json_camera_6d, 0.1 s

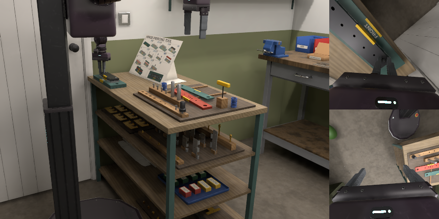R 102 -260 1135, -1 95 33, -34 -31 89, 110. L -408 -251 2186, -1 95 33, -96 -10 26, 15. Base. Camera 1361, 1 -95 -33
{"right": {"position": [0.102, -0.260, 1.135], "rotation": [-0.939, 0.100, -0.330, -0.344, -0.311, 0.886], "gripper": 0.110}, "left": {"position": [-0.408, -0.251, 2.186], "rotation": [-0.275, 0.310, -0.910, -0.961, -0.100, 0.257], "gripper": 0.015}, "base": [0.000, 0.000, 0.000]}

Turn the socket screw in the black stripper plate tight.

{"right": {"position": [0.102, -0.259, 1.134], "rotation": [-0.939, 0.100, -0.330, -0.344, -0.311, 0.886], "gripper": 0.110}, "left": {"position": [-0.408, -0.251, 2.185], "rotation": [0.208, 0.321, -0.924, -0.978, 0.057, -0.201], "gripper": 0.015}, "base": [0.000, 0.000, 0.000]}
